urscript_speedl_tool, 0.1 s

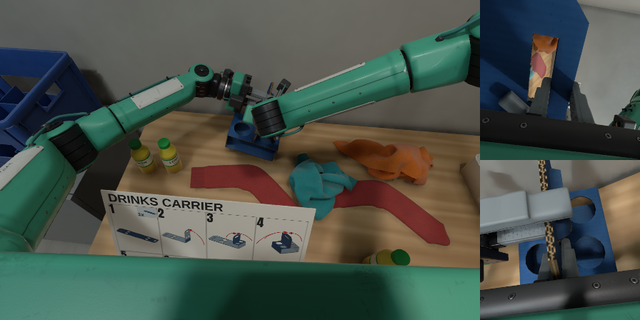R 64 533 502, -1 74 67, 96 21 -21, 6. L 86 479 519, 95 24 -18, 24 -97 -5, 25. Base. Camera 681, 0 83 55, 100 0 0

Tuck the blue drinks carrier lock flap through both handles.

speedl(in_tool([0.000, 0.000, 0.000, 0.00, 0.00, 0.00]), a=5) # right
rq_move(255) # right
speedl(in_tool([0.000, 0.000, 0.000, 0.00, 0.00, 0.00]), a=5) # left
rq_move(252) # left
set_base([0.000, 0.000, 0.00])
